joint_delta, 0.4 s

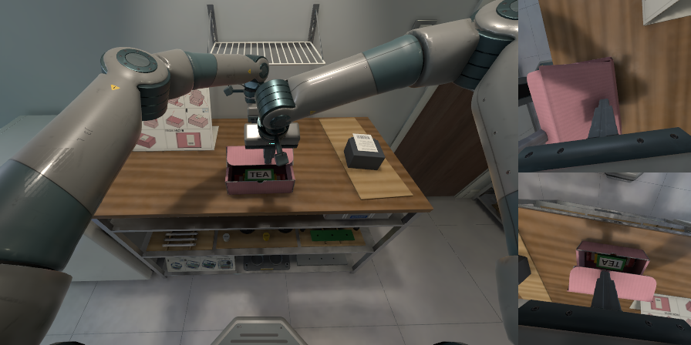R joints 109 20 -108 118 -105 74 99, 586 -27 181, 41 2 -91, -4 100 0, 0. L joints 99 2 -115 50 -60 84 -45, 716 13 126, -18 0 -98, 98 3 -18, 0. Torso joints 681. Base. Head 0 47. Camera 136 0 605, 68 0 -73, 0 -100 0

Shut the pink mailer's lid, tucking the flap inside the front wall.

R455490466485440477516500 L498509497528495483516500
